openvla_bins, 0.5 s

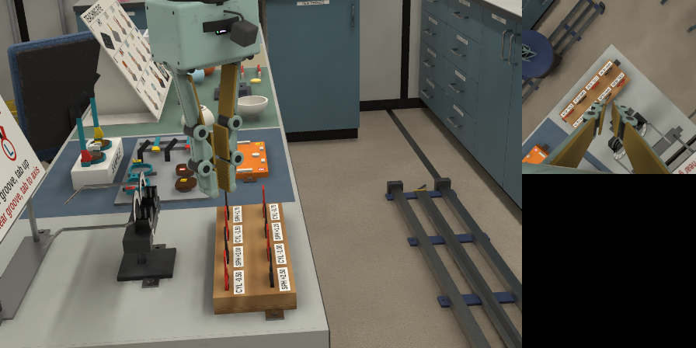R -60 3 945, 6 92 38, -79 27 -54, 15. Camera 512, -5 -92 -38

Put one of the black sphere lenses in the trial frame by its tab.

131 141 135 132 194 157 22
